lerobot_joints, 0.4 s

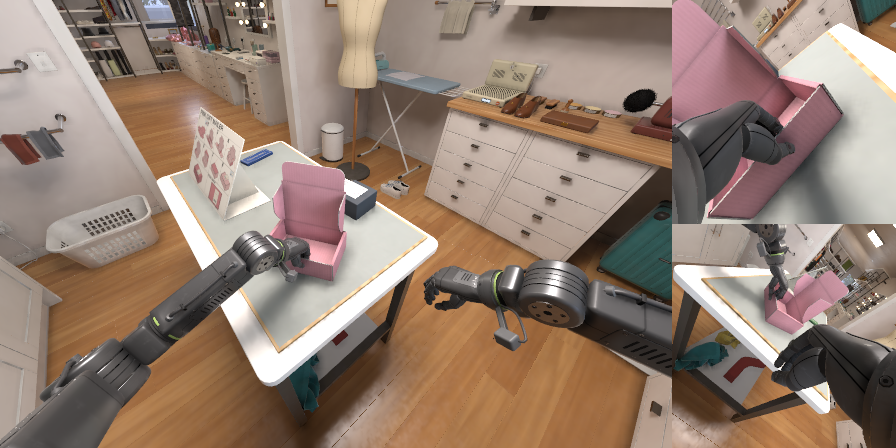R joints 21 80 -35 137 65 -43 11, 395 -204 946, 10 10 -99, 70 70 14, 4, tips 13 31 105, 18 47 105, 4 48 105, -10 48 102, -23 49 91. L joints 35 32 -46 101 35 -60 17, 559 92 862, 12 -7 -99, -85 50 -14, 0, tips 14 -36 103, 17 -46 105, 3 -44 104, -10 -41 102, -23 -42 92. Torso joints 726. Base. Head 0 43. Camera 136 -1 1403, 73 0 -68, 0 -100 0
{"right_j1.pos": 20.8, "right_j2.pos": 80.3, "right_j3.pos": -35.4, "right_j4.pos": 137.3, "right_j5.pos": 65.4, "right_j6.pos": -42.6, "right_j7.pos": 10.6, "right_grip.pos": 5, "right_thumb_x.pos": 12.8, "right_thumb_y.pos": 31.0, "right_thumb_z.pos": 104.5, "right_index_x.pos": 17.8, "right_index_y.pos": 47.5, "right_index_z.pos": 104.9, "right_middle_x.pos": 3.7, "right_middle_y.pos": 48.0, "right_middle_z.pos": 105.5, "right_ring_x.pos": -10.4, "right_ring_y.pos": 48.2, "right_ring_z.pos": 101.9, "right_little_x.pos": -23.1, "right_little_y.pos": 49.5, "right_little_z.pos": 91.4, "left_j1.pos": 35.4, "left_j2.pos": 32.1, "left_j3.pos": -45.6, "left_j4.pos": 101.1, "left_j5.pos": 35.2, "left_j6.pos": -59.7, "left_j7.pos": 16.9, "left_grip.pos": 0, "left_thumb_x.pos": 13.5, "left_thumb_y.pos": -36.1, "left_thumb_z.pos": 103.5, "left_index_x.pos": 17.2, "left_index_y.pos": -46.3, "left_index_z.pos": 105.4, "left_middle_x.pos": 2.6, "left_middle_y.pos": -43.8, "left_middle_z.pos": 104.2, "left_ring_x.pos": -9.9, "left_ring_y.pos": -41.1, "left_ring_z.pos": 102.2, "left_little_x.pos": -23.1, "left_little_y.pos": -42.3, "left_little_z.pos": 92.1, "t1.pos": 726.5, "forward.pos": 0.0, "left.pos": 0.0, "turn_left.pos": 0.0, "pan.pos": 0.0, "tilt.pos": 42.6}

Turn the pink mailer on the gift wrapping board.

{"right_j1.pos": 20.8, "right_j2.pos": 80.3, "right_j3.pos": -35.4, "right_j4.pos": 137.3, "right_j5.pos": 65.5, "right_j6.pos": -42.6, "right_j7.pos": 10.6, "right_grip.pos": 5, "right_thumb_x.pos": 12.7, "right_thumb_y.pos": 30.3, "right_thumb_z.pos": 104.3, "right_index_x.pos": 17.9, "right_index_y.pos": 48.3, "right_index_z.pos": 105.7, "right_middle_x.pos": 3.7, "right_middle_y.pos": 48.0, "right_middle_z.pos": 105.4, "right_ring_x.pos": -10.4, "right_ring_y.pos": 48.2, "right_ring_z.pos": 101.9, "right_little_x.pos": -24.0, "right_little_y.pos": 49.6, "right_little_z.pos": 91.7, "left_j1.pos": 35.5, "left_j2.pos": 21.0, "left_j3.pos": -45.7, "left_j4.pos": 97.8, "left_j5.pos": 13.0, "left_j6.pos": -71.1, "left_j7.pos": 38.5, "left_grip.pos": 0, "left_thumb_x.pos": 15.1, "left_thumb_y.pos": -65.2, "left_thumb_z.pos": 86.0, "left_index_x.pos": 16.6, "left_index_y.pos": -25.8, "left_index_z.pos": 95.2, "left_middle_x.pos": 3.9, "left_middle_y.pos": -35.4, "left_middle_z.pos": 99.4, "left_ring_x.pos": -9.4, "left_ring_y.pos": -35.7, "left_ring_z.pos": 99.4, "left_little_x.pos": -23.1, "left_little_y.pos": -42.9, "left_little_z.pos": 92.1, "t1.pos": 726.1, "forward.pos": 0.0, "left.pos": 0.0, "turn_left.pos": 0.0, "pan.pos": 0.0, "tilt.pos": 42.6}
